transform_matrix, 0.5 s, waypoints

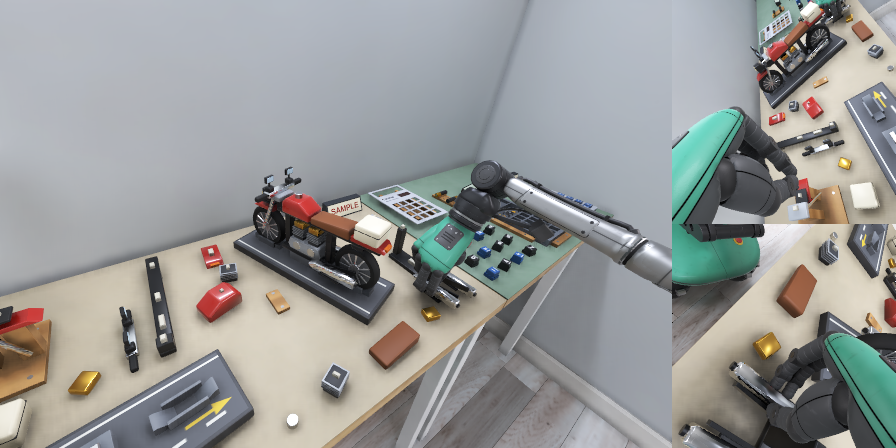R 571 -339 28, 21 -12 -97, -41 89 -20, 10, tips 15 34 124, 24 60 125, 6 59 125, -10 43 56, -22 42 50. L 469 300 293, -1 0 -100, -57 82 0, 0, tips 15 -39 123, 18 -50 125, 6 -44 68, -10 -41 61, -22 -41 55. Base. Camera 217 -24 424, 81 -24 -54, -24 -97 7
right matrix: -0.888 -0.408 0.210 0.571 -0.438 0.891 -0.118 -0.339 -0.139 -0.197 -0.971 0.028; gripper: 0.010; thumb: 0.015 0.034 0.124; index: 0.024 0.060 0.125; middle: 0.006 0.059 0.125; ring: -0.010 0.043 0.056; little: -0.022 0.042 0.050
left matrix: -0.819 -0.573 -0.006 0.469 -0.573 0.819 -0.001 0.300 0.005 0.003 -1.000 0.293; gripper: 0.000; thumb: 0.015 -0.039 0.123; index: 0.018 -0.050 0.125; middle: 0.006 -0.044 0.068; ring: -0.010 -0.041 0.061; little: -0.022 -0.041 0.055
base: 0.000 0.000 0.000

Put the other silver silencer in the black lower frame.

right matrix: -0.889 -0.408 0.210 0.572 -0.437 0.892 -0.118 -0.339 -0.139 -0.197 -0.971 0.028; gripper: 0.016; thumb: 0.015 0.031 0.125; index: 0.024 0.063 0.125; middle: 0.006 0.063 0.126; ring: -0.010 0.044 0.056; little: -0.021 0.041 0.051
left thumb: 0.015 -0.041 0.123; index: 0.018 -0.047 0.124; little: -0.021 -0.041 0.055
